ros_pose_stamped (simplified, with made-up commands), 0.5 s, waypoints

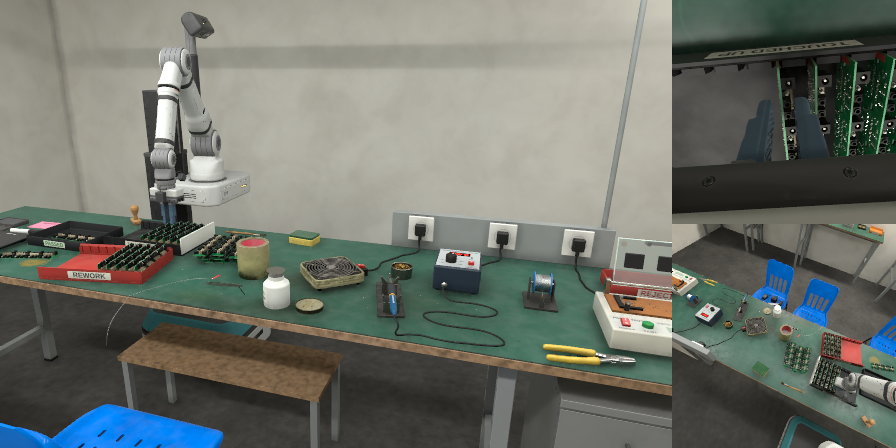R 156 -406 62, 0 -1 -100, 100 2 0, 17. Base. Camera 1265 -1793 569, -31 90 -30, 95 32 0
pose: {position: {x: 0.1558, y: -0.4056, z: 0.0617}, orientation: {x: 0.700, y: 0.715, z: -0.003, w: 0.004}}
gripper: {position: 0.0172}
base: {forward: 0.0000, left: 0.0000, turn_left: 0.000}

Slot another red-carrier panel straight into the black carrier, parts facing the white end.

pose: {position: {x: 0.1592, y: -0.4325, z: 0.1290}, orientation: {x: 0.637, y: 0.769, z: 0.000, w: 0.050}}
gripper: {position: 0.0203}
